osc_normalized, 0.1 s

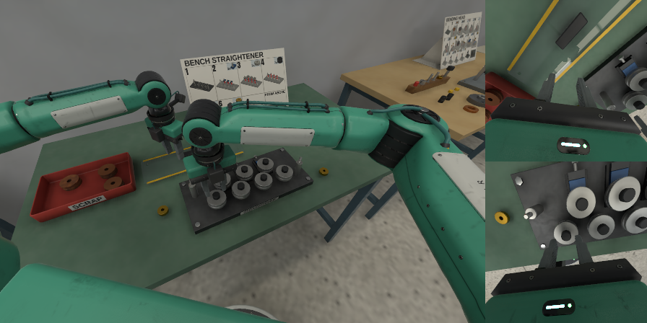R 425 149 99, 0 0 -100, 59 -81 0, 34. L 541 318 92, -1 -1 -100, -34 -94 1, 40. Camera 134 18 527, 68 13 -72, 19 -98 0

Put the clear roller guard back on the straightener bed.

[0.000, 0.002, 0.006, 0.000, 0.000, 0.000, 0.39, 0.099, -0.028, -0.036, -0.001, 0.001, -0.226, 0.27]
